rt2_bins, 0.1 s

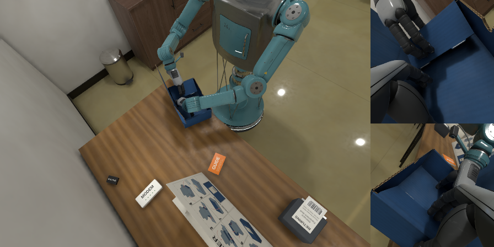R 469 -88 58, 1 0 -100, 37 93 0, 52, tips 15 13 125, 22 80 125, 4 80 126. L 531 21 16, 1 -2 -100, 0 100 -2, 96, tips 16 9 123, 21 -104 125, 4 -107 126. Base. Camera 821 547 960, -21 -43 -88, -74 66 -14

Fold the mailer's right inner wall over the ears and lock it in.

0 127 127 126 132 127 129 127 128 128 128 128 128 128 128 128 128 128 128 128 128 128 128 0 128 128 128 128 128 128 128 128 128 128 128 128
